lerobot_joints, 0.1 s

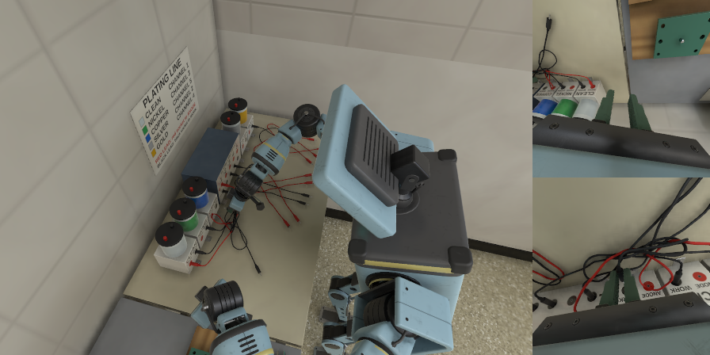R joints 112 25 -114 91 66 -58 76, 587 -125 53, 42 1 -91, -1 100 0, 10. L joints 128 67 -104 118 85 -69 32, 496 302 221, 40 -14 -90, 34 94 0, 26. Torso joints 468. Base. Camera 265 535 1109, 17 -62 -77, -96 -27 1
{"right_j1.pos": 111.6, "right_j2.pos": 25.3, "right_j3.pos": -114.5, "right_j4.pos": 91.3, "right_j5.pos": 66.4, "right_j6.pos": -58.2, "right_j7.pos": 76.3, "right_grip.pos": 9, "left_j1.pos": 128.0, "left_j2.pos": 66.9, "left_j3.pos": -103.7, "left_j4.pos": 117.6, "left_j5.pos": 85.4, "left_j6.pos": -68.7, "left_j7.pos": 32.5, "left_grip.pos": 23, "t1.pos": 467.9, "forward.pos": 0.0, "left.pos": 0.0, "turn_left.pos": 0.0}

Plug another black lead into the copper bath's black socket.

{"right_j1.pos": 111.0, "right_j2.pos": 25.2, "right_j3.pos": -114.5, "right_j4.pos": 90.7, "right_j5.pos": 66.0, "right_j6.pos": -57.9, "right_j7.pos": 76.3, "right_grip.pos": 0, "left_j1.pos": 128.0, "left_j2.pos": 67.0, "left_j3.pos": -103.7, "left_j4.pos": 117.5, "left_j5.pos": 85.5, "left_j6.pos": -68.7, "left_j7.pos": 32.5, "left_grip.pos": 23, "t1.pos": 468.1, "forward.pos": 0.0, "left.pos": 0.0, "turn_left.pos": 0.0}
